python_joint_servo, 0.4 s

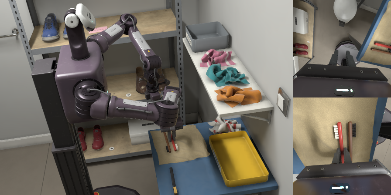R joints 77 12 -105 88 -71 -12 73, 418 -1 16, 1 0 -100, -100 -4 -1, 10. L joints 100 51 -125 123 -64 -9 -12, 362 208 72, 0 0 -100, 18 -98 0, 25. Torso joints 762. Base. Camera 240 -1318 1207, 4 82 -57, 99 -12 -9
right.servo_j([1.351, 0.208, -1.838, 1.532, -1.245, -0.212, 1.282])
right.gripper.move(0.010)
left.servo_j([1.739, 0.886, -2.176, 2.138, -1.109, -0.162, -0.205])
left.gripper.move(0.025)
torso.move(0.762)
base.move(0.000, 0.000, 0.000)

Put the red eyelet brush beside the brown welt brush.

right.servo_j([1.351, 0.210, -1.838, 1.534, -1.247, -0.211, 1.283])
right.gripper.move(0.025)
